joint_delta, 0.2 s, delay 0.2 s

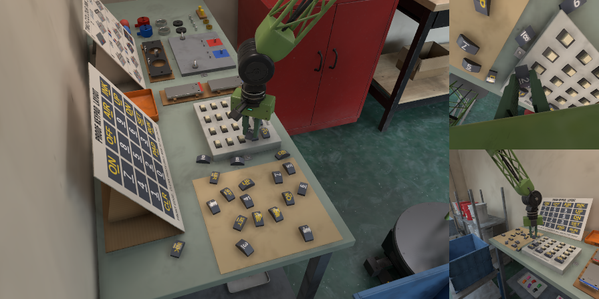R joints 5 48 98 0 34 -67, 897 -76 918, 0 0 -100, 89 -46 0, 20. Torso joints 708. Base. Camera 1039 676 1613, -6 -71 -70, -100 9 0

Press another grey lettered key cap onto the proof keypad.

R549510488503503131490
